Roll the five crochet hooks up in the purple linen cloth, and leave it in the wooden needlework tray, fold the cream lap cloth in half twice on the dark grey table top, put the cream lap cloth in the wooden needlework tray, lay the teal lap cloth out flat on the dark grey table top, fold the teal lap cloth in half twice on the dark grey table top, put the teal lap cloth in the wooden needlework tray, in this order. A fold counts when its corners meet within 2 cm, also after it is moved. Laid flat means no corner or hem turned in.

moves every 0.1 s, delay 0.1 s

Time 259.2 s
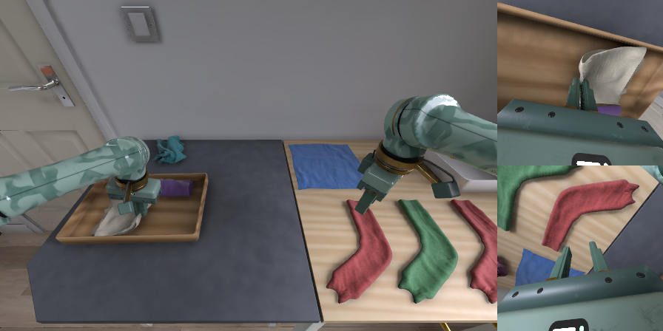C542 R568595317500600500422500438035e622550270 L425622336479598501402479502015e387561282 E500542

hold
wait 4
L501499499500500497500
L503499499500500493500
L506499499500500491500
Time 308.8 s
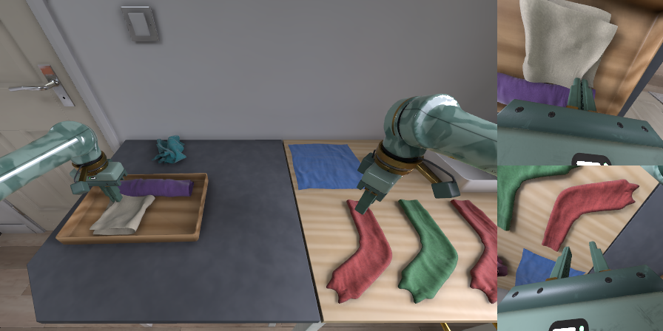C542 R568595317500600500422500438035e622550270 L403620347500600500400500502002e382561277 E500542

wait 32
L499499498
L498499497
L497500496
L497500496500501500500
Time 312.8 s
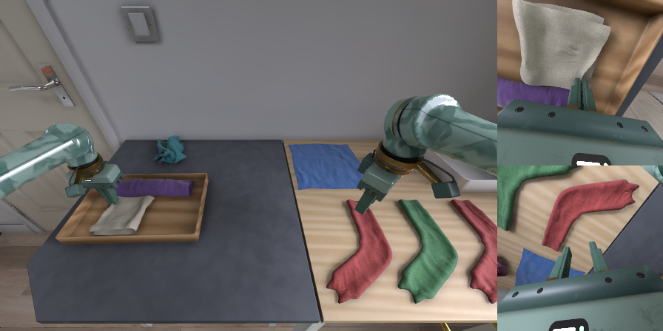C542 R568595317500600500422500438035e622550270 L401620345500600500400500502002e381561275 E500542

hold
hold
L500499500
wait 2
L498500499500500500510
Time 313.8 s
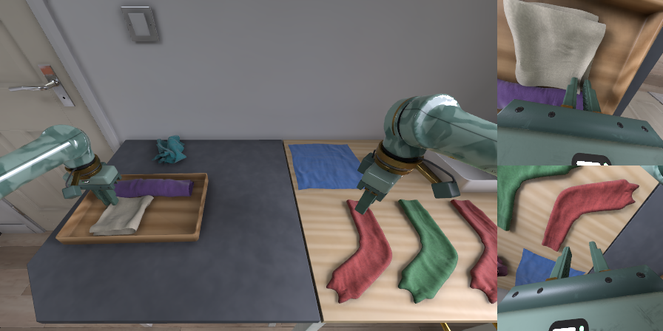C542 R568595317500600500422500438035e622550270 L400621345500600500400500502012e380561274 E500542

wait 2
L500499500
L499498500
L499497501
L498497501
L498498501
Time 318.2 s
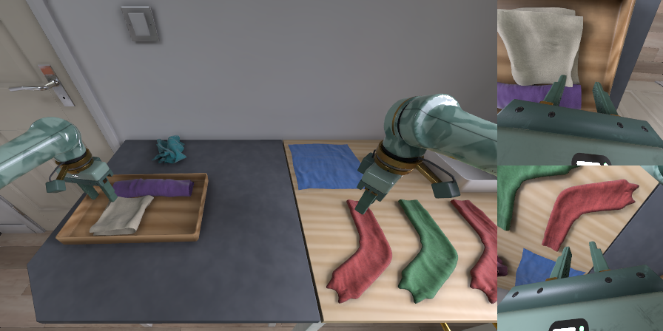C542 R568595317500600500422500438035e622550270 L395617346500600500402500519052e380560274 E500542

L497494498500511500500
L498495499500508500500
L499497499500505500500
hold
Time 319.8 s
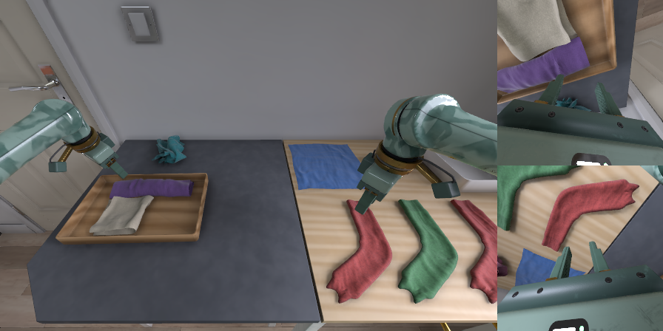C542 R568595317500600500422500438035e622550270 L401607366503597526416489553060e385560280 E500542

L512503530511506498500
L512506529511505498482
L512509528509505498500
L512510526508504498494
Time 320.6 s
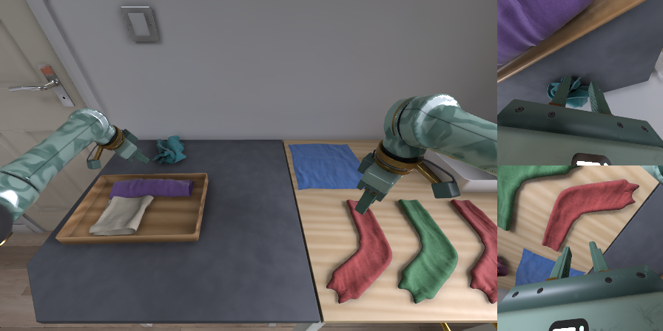C542 R568595317500600500422500438035e622550270 L410614387514588546423480561035e399565289 E500542

hold
hold
L501501501501500499500
L503503503502501499496
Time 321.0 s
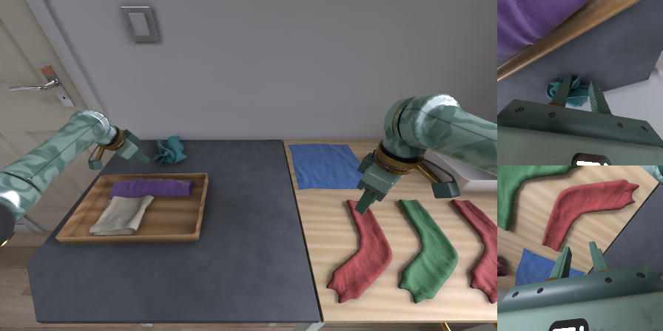C542 R568595317500600500422500438035e622550270 L410614388514587547423480560035e399565289 E500542

L504505505503502498500
L504505507503502498496
L504506507504502498500
L505506507504502498500
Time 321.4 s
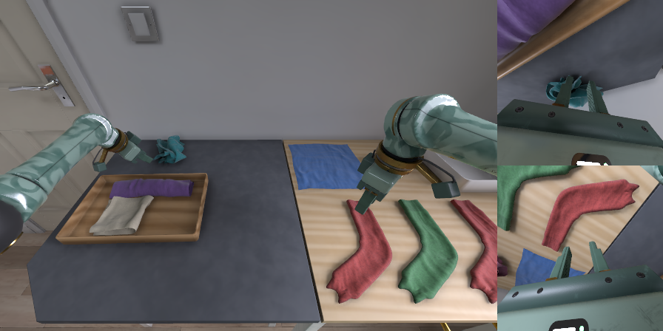C542 R568595317500600500422500438035e622550270 L413616391518584551424479562028e402567290 E500542

L503505506503501498500
L502503505503501498500
L502501502
hold
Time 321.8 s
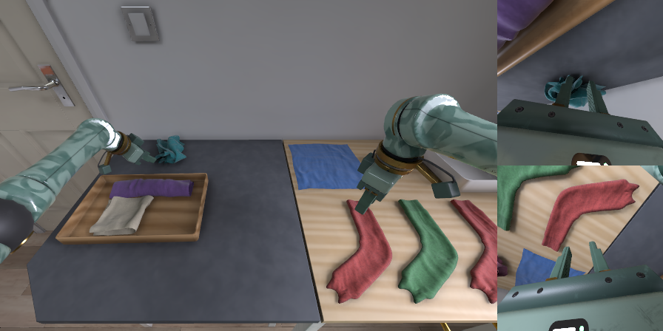C542 R568595317500600500422500438035e622550270 L414619393521582553425479562028e404568291 E500542

hold
hold
L500500500
L500500501
L501501501
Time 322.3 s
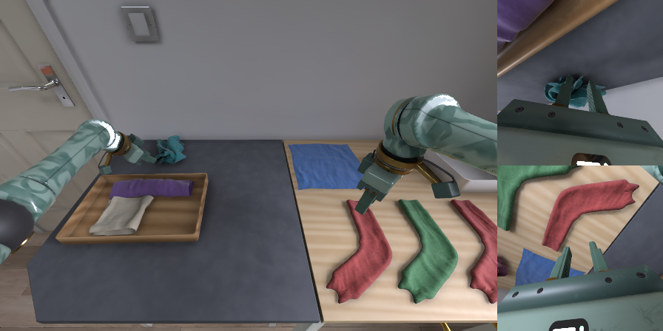C542 R568595317500600500422500438035e622550270 L414619393521582553425479562028e404568291 E500542

L501502501
L500503501
L500502502
L501502502
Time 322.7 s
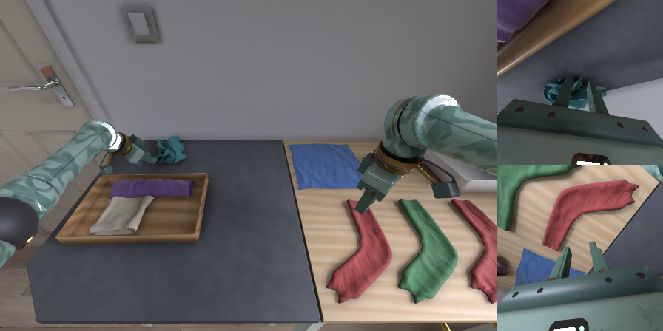C542 R568595317500600500422500438035e622550270 L414620393521582553425479562028e405568292 E500542

L501503502
L500503502
L500503502
L501503502
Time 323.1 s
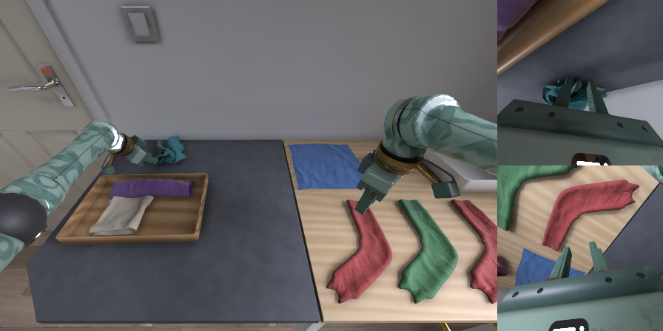C542 R568595317500600500422500438035e622550270 L414621394521582553425479562028e408567293 E500542

L501502502
L500502501
L500502501
hold
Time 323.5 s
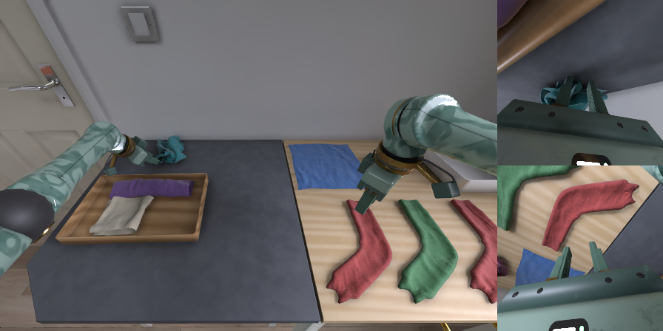C542 R568595317500600500422500438035e622550270 L415623395521582553425479562028e410567294 E500542

hold
L500499499
hold
hold
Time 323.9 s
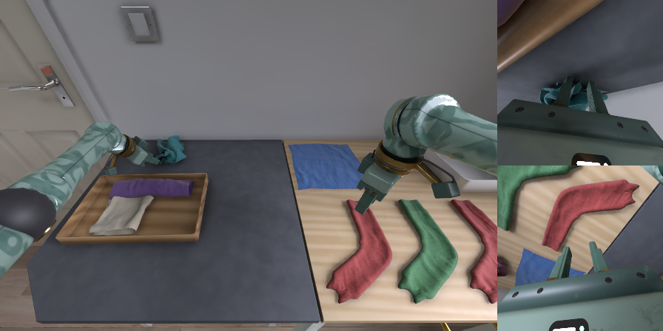C542 R568595317500600500422500438035e622550270 L415623395521582553425479562028e411566295 E500542

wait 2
L500499500500500500494
hold
L500499500
L500500499500500500494
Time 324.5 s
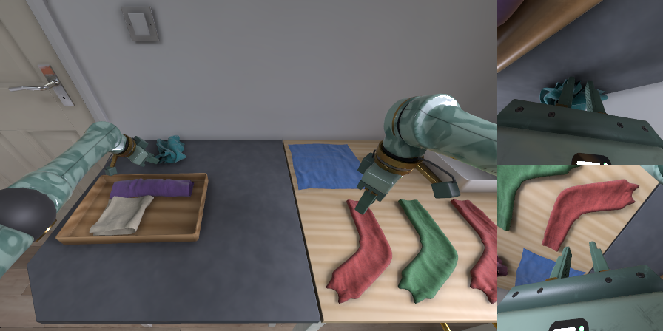C542 R568595317500600500422500438035e622550270 L415623395521582553425479562022e411566295 E500542

hold
hold
L500500500501500501494
hold
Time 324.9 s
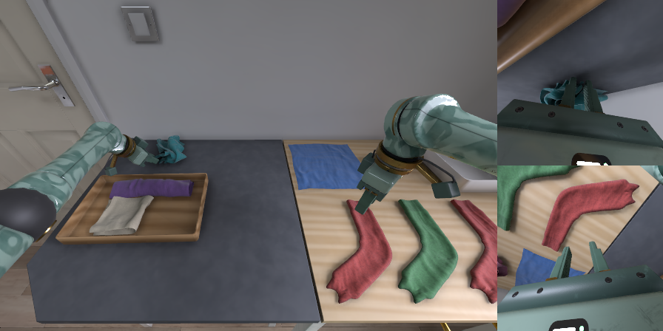C542 R568595317500600500422500438035e622550270 L415623395521582553425479562016e411566295 E500542

L499500499500500500500
hold
L500499500
L501499500500500500495
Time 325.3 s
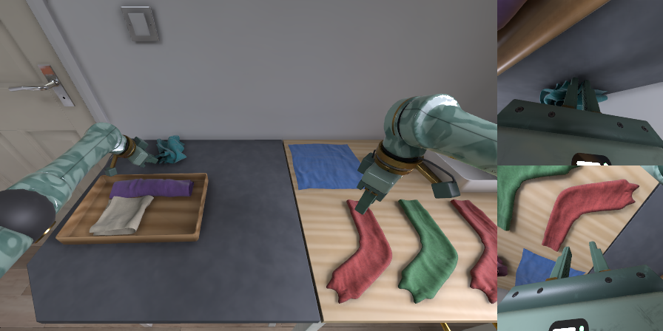C542 R568595317500600500422500438035e622550270 L414623395521582553425478562010e411567294 E500542

L501499500500500500495
L500500499
hold
hold
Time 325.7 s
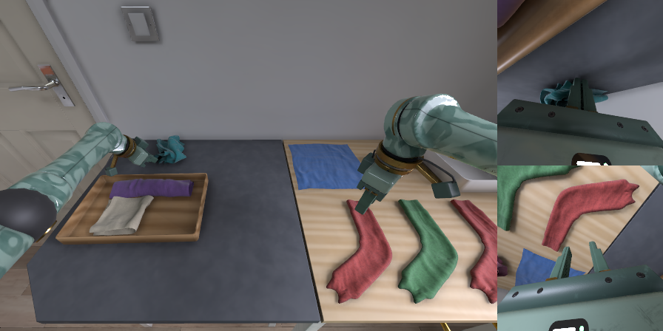C542 R568595317500600500422500438035e622550270 L415623395521582553425478562002e411567295 E500542

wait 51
L501493499
L503485497500501500500
L504479496501502500500
L505475495501502499500
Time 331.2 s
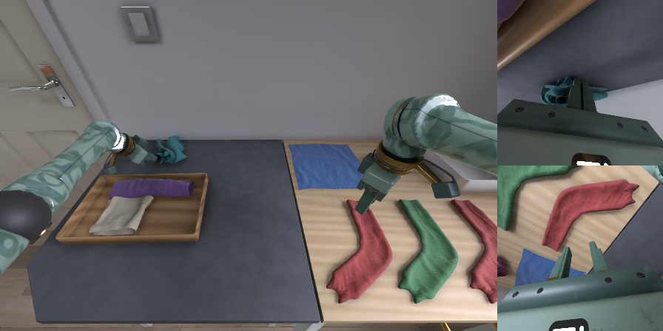C542 R568595317499600500422500438035e622550270 L415621395521582553425478563002e408567294 E500542

L507472495501503499500
L508471495501503500500
L509472495502503500500
L512473495502504500500
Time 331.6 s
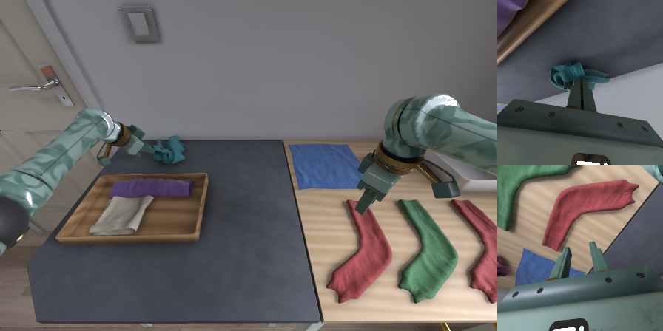C542 R568595317499600500422500438035e622550270 L418609393523581554427477565002e402566291 E500542

L513474495503504499500
L514473496503504499500
L514474496503504500500
L515473496503504500500
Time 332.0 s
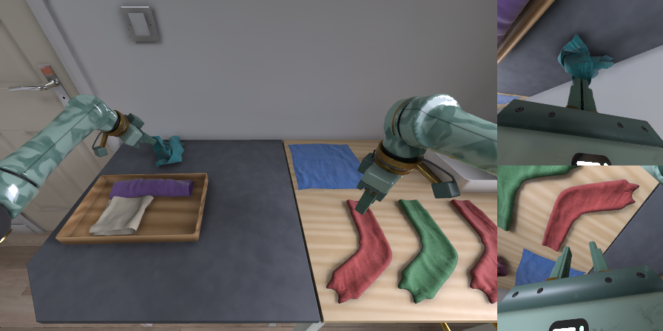C542 R568595317500600500422500438035e622550270 L423598391526578556431475568002e398564289 E500542

L515474495503504500500
L514474495504504500500
L514474496504505500500
L515474496503504500500
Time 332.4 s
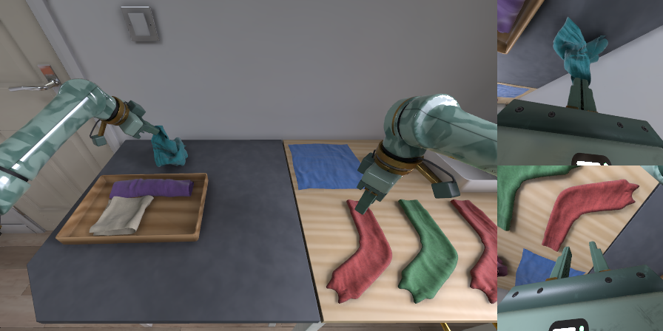C542 R568595317500600500422500438035e622550270 L430585389530575559435471570002e396561289 E500542

L517475496503504500500
L518476496503504500500
L519477497503504500500
L521478497504505500500
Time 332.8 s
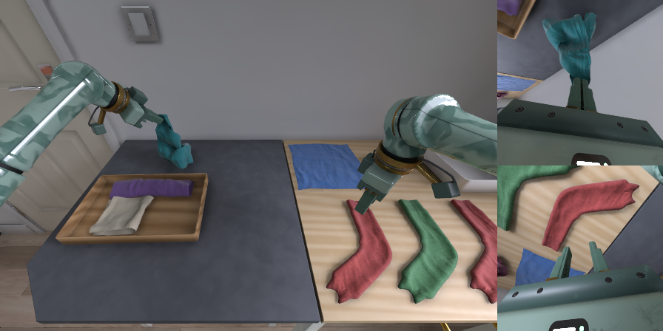C542 R568595317500600500422500438035e622550270 L436575388533573560439468572002e396559289 E500542

L522478496504505500500e502491504
L521478496503504501500
L520478496503504501500
L521479497504504500500
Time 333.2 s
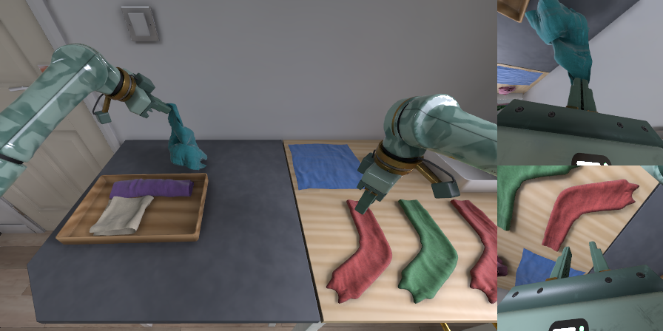C542 R568595317500600500422500438035e622550270 L445566387536570562444464574002e397556291 E500542

L521479497504504500500
L522478496504504500500
L522478496503504501500
L521479496503504501500
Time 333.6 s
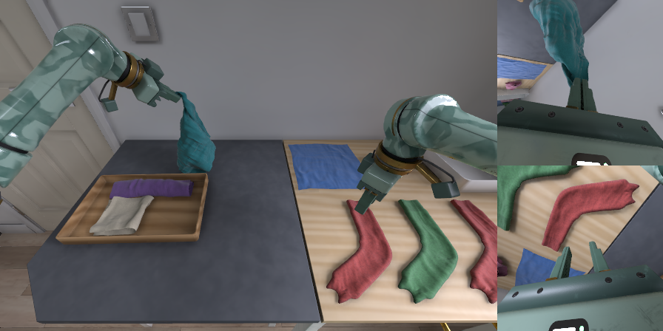C542 R568595317500600500422500438035e622550270 L454557385540566563449459575002e400553293 E500542

L522481494503505500500
L522483491503505500500
L523483488502504501500
L523485487502504501500
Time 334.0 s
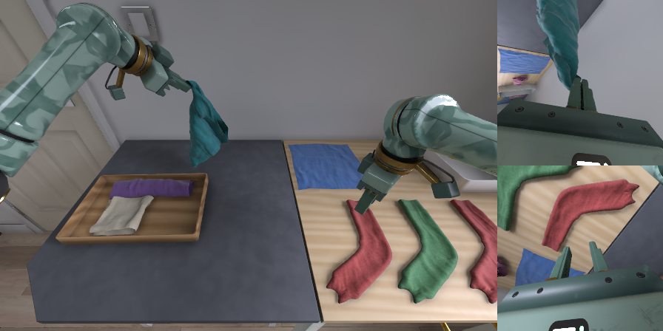C542 R568595317500600500422500438035e622550270 L464549383544564563454455577002e403550296 E500542

L523486486502505501500
L523487486502505501500
L524486486502505501500
L524486486502505501500
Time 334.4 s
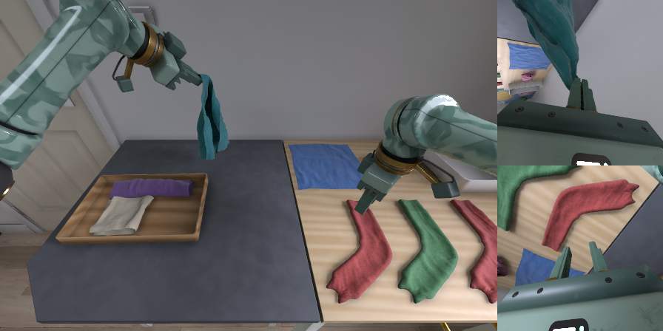C542 R568595317500600500422500438035e622550270 L473543377547563562460452578002e406547297 E500542

L523487486501505501500
L522487485501505500500
L519488482501505500500
L516491479499505500500
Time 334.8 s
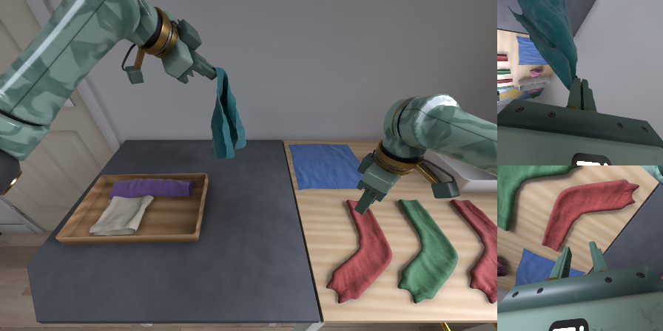C542 R568595317500600500422500438035e622550270 L483537371550562560466450580002e409544299 E500542

L512493475498505500500
L508495471497506500500
L506497470496506500500
L506498469496506500500
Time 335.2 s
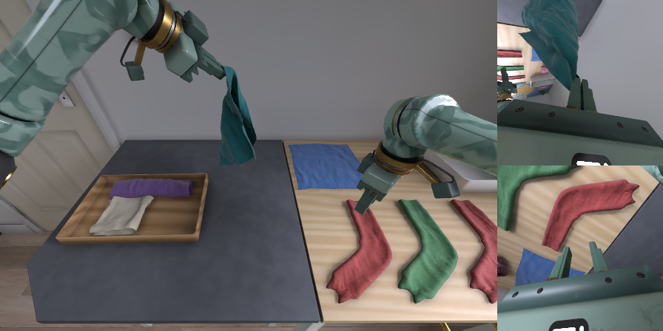C542 R568595317499600500422500438035e622550270 L489534360555563555472452583002e408542298 E500542

L506498469496507500500
L506497469496507500500
L505497470496506500500
L505498471496506500500
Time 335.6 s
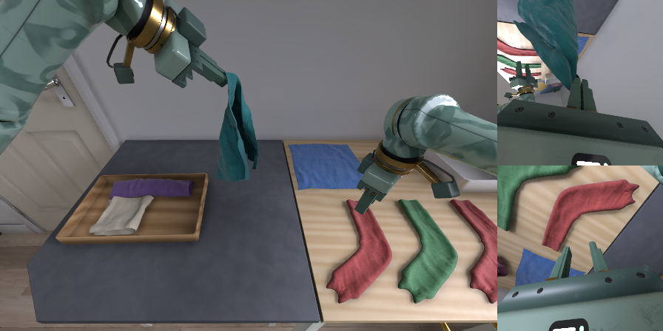C542 R568595317499600500422500438035e622550270 L491533347559566546480456588002e405540297 E500542

L504498476496505499500
L503498481497504499500
L502499489
hold
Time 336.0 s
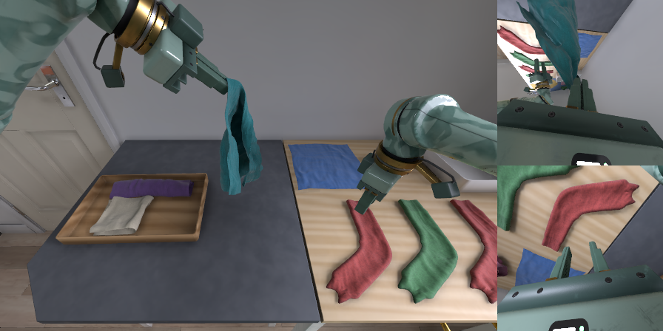C542 R568595317499600500422500438035e622550270 L493533337563568539486461591002e403539296 E500542

hold
hold
hold
hold
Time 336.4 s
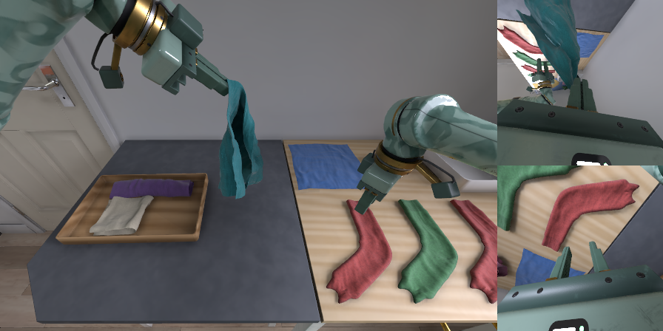C542 R568595317500600500422500438035e622550270 L493533336563568538487461591002e403539296 E500542

hold
hold
hold
hold
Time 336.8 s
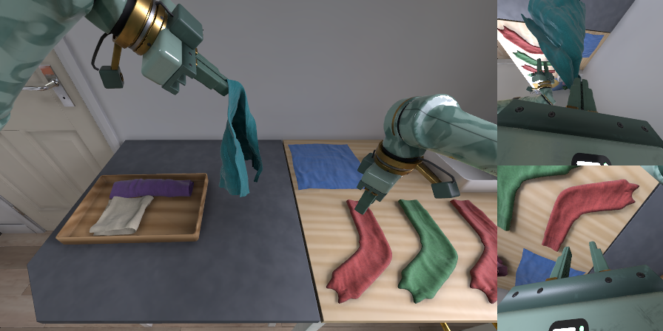C542 R568595317500600500422500438035e622550270 L493533336563568538487461591002e403539296 E500542

hold
hold
hold
hold
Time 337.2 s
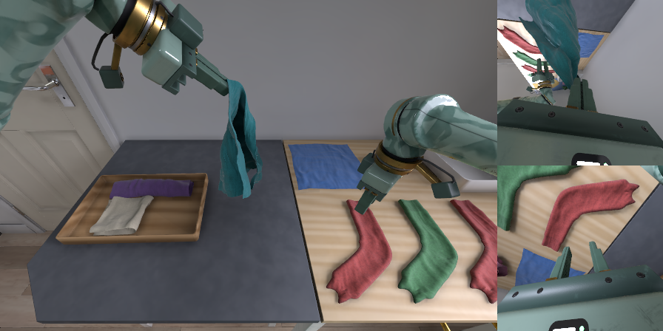C542 R568595317500600500422500438035e622550270 L493533336563568538487461591002e403539296 E500542

hold
hold
hold
hold
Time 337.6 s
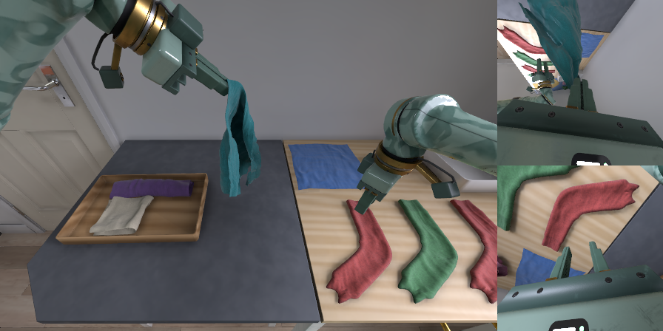C542 R568595317500600500422500438035e622550270 L493533336563568538487461591002e403539296 E500542

hold
hold
hold
hold
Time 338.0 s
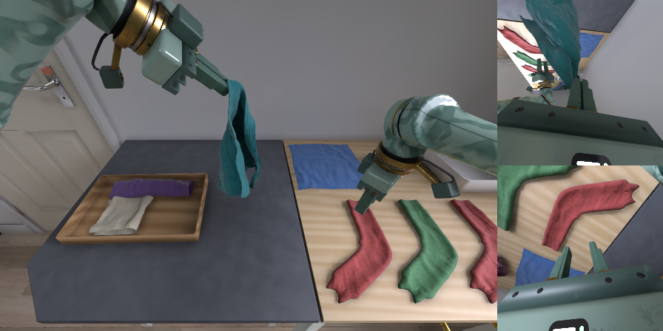C542 R568595317500600500422500438035e622550270 L493533336563568538487461591002e403539296 E500542

hold
hold
hold
hold
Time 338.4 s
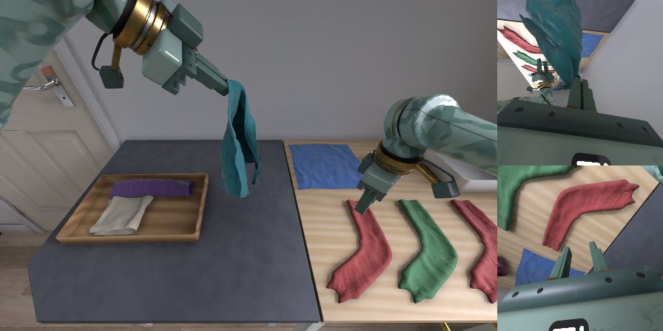C542 R568595317500600500422500438035e622550270 L493533336563568538487461591002e403539296 E500542

hold
hold
hold
hold
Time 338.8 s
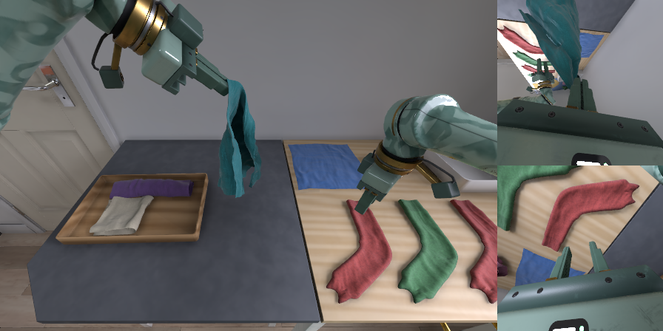C542 R568595317500600500422500438035e622550270 L493533336563568538487461591002e403539296 E500542

hold
hold
hold
hold
